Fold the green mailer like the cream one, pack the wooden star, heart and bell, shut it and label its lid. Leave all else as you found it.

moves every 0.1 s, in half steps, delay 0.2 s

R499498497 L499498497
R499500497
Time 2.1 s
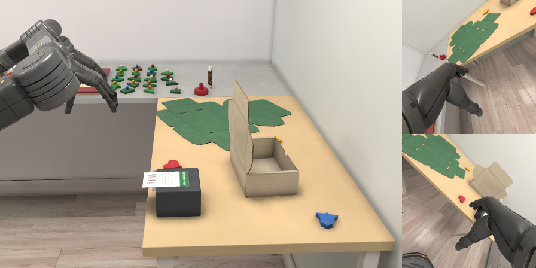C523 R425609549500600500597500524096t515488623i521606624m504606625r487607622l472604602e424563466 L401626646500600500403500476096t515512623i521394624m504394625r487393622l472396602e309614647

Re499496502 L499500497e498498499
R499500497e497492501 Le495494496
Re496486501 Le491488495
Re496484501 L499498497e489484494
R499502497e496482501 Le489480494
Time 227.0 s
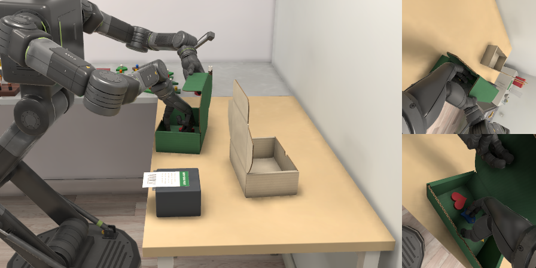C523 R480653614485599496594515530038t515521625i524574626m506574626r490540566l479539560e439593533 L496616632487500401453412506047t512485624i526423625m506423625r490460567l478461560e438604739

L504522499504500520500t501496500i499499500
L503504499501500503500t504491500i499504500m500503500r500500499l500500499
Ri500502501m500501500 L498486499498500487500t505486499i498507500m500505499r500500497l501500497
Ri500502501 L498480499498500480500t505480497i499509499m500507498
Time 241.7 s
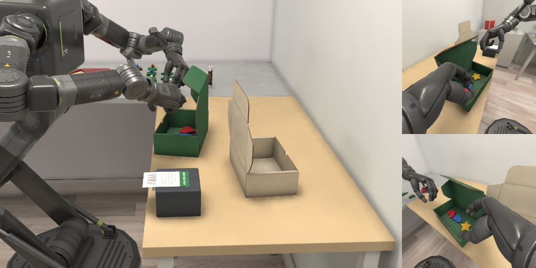C523 R473619578489573567596490527049t515515624i524578625m506579625r490540566l478539560e390581496 L472623635466581452432514572013t515467624i524438625m506439625r490460566l479461559e433610739

R563522415536520505500 L496516455528524479500
R574526427536520505500 L502520454530524480500
R576526440536520505500e534576532 L506524456530524480500
R572524460535520507500e536582539 L510530457530524480500
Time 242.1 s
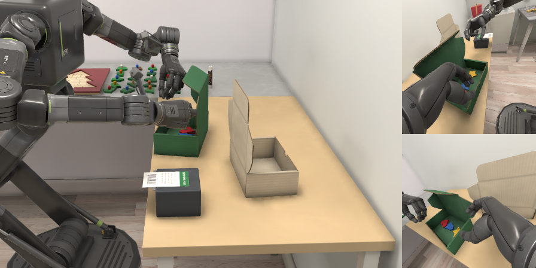C523 R484621559497552585599488511049t515515624i524578625m506579625r490540566l478539560e388590498 L470627626473593476448507585015t515468624i524438625m506438625r490460566l479461559e446610725

R560520475535520507500e529576541 L514534456530524480500
R551510493535518507500e525566540 L516544457530524480500
R542504507537518508500e519562538 L518558457528522479500
R541498528535518509500e516562541 L518580464524520483500
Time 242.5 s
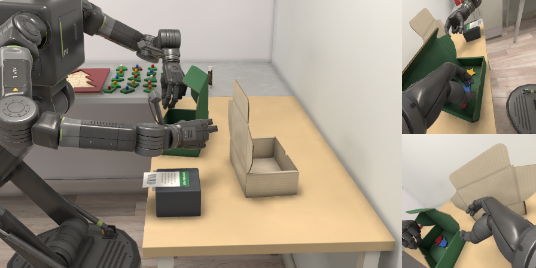C523 R498625552506530595600492496049t515515624i524578625m506579625r490540566l478539560e394604505 L472633618483599499463494593015t515468624i524438625m506438625r490460566l479461559e454607711

R539496542531516508500e515558545 L517594472519516485500
R526494536522510505500 L511588485
L504568495
R499496504 L497548501
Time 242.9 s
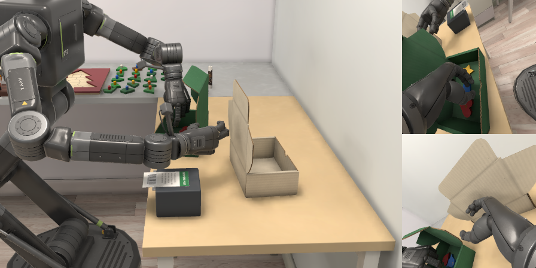C523 R506624557515509598599500484049t515515624i524578625m506579625r490540566l478539560e397615513 L477649611494598516473483595015t515468624i524438625m506438625r490460566l479461559e456610701

R497496503 L497532503
L497518501
L498516506502500501500
Lm500498501
